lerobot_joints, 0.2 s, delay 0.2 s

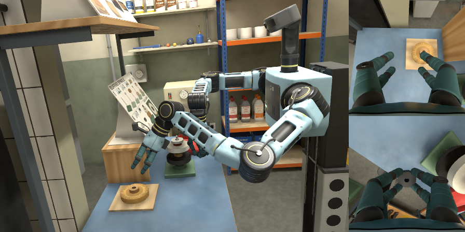R joints 93 6 -93 88 -87 88 -49, 417 61 137, 0 -1 -100, 65 -76 1, 14, tips 19 -15 129, 19 15 129, -19 17 130, -19 -17 130. L joints 57 39 -42 95 -137 88 -55, 631 238 194, 57 0 -82, 0 -100 0, 51, tips 19 34 131, 19 -34 131, -19 -34 131, -19 34 131. Torso joints 730. Base. Camera 426 1066 611, 8 -95 -29, -99 -6 -9
{"right_j1.pos": 92.9, "right_j2.pos": 5.6, "right_j3.pos": -93.3, "right_j4.pos": 87.7, "right_j5.pos": -87.0, "right_j6.pos": 87.6, "right_j7.pos": -48.7, "right_grip.pos": 12, "right_thumb_x.pos": 18.9, "right_thumb_y.pos": -14.7, "right_thumb_z.pos": 129.0, "right_index_x.pos": 18.6, "right_index_y.pos": 15.3, "right_index_z.pos": 129.5, "right_middle_x.pos": -18.6, "right_middle_y.pos": 16.5, "right_middle_z.pos": 129.9, "right_ring_x.pos": -18.6, "right_ring_y.pos": -17.1, "right_ring_z.pos": 129.7, "left_j1.pos": 56.9, "left_j2.pos": 38.7, "left_j3.pos": -41.5, "left_j4.pos": 94.9, "left_j5.pos": -137.1, "left_j6.pos": 87.5, "left_j7.pos": -55.1, "left_grip.pos": 46, "left_thumb_x.pos": 18.6, "left_thumb_y.pos": 33.6, "left_thumb_z.pos": 131.2, "left_index_x.pos": 18.6, "left_index_y.pos": -33.6, "left_index_z.pos": 130.9, "left_middle_x.pos": -18.6, "left_middle_y.pos": -33.6, "left_middle_z.pos": 130.9, "left_ring_x.pos": -18.6, "left_ring_y.pos": 33.6, "left_ring_z.pos": 130.9, "t1.pos": 730.3, "forward.pos": 0.0, "left.pos": 0.0, "turn_left.pos": 0.0}

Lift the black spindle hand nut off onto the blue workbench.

{"right_j1.pos": 85.2, "right_j2.pos": 3.1, "right_j3.pos": -100.2, "right_j4.pos": 85.9, "right_j5.pos": -94.3, "right_j6.pos": 79.2, "right_j7.pos": -49.1, "right_grip.pos": 0, "right_thumb_x.pos": 17.9, "right_thumb_y.pos": -1.3, "right_thumb_z.pos": 123.4, "right_index_x.pos": 19.6, "right_index_y.pos": -10.5, "right_index_z.pos": 115.5, "right_middle_x.pos": -17.6, "right_middle_y.pos": -11.6, "right_middle_z.pos": 115.9, "right_ring_x.pos": -17.6, "right_ring_y.pos": 12.9, "right_ring_z.pos": 113.7, "left_j1.pos": 56.9, "left_j2.pos": 38.7, "left_j3.pos": -41.5, "left_j4.pos": 95.0, "left_j5.pos": -137.1, "left_j6.pos": 87.5, "left_j7.pos": -55.1, "left_grip.pos": 46, "left_thumb_x.pos": 18.6, "left_thumb_y.pos": 33.6, "left_thumb_z.pos": 130.5, "left_index_x.pos": 18.6, "left_index_y.pos": -33.5, "left_index_z.pos": 130.8, "left_middle_x.pos": -18.6, "left_middle_y.pos": -33.5, "left_middle_z.pos": 130.8, "left_ring_x.pos": -18.6, "left_ring_y.pos": 33.5, "left_ring_z.pos": 130.8, "t1.pos": 730.4, "forward.pos": 0.0, "left.pos": 0.0, "turn_left.pos": 0.0}
